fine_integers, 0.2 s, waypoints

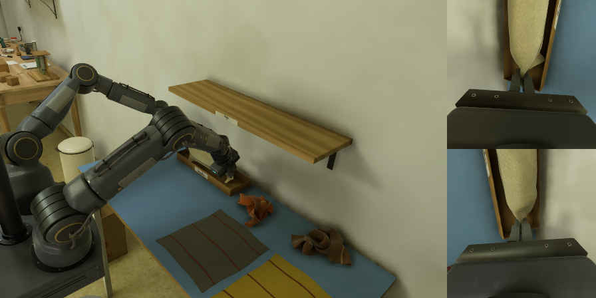R 700 -127 72, 52 17 -84, 85 1 53, 3. L 701 156 71, 52 -17 -84, -85 0 -53, 5. Base. Camera -74 -911 784, 60 64 -48, 75 -66 6
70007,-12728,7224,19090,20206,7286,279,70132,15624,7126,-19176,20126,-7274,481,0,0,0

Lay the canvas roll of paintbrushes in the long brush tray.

70828,-12767,6534,19234,20149,7242,414,70972,15695,6431,-19245,20144,-7349,0,2,4,0
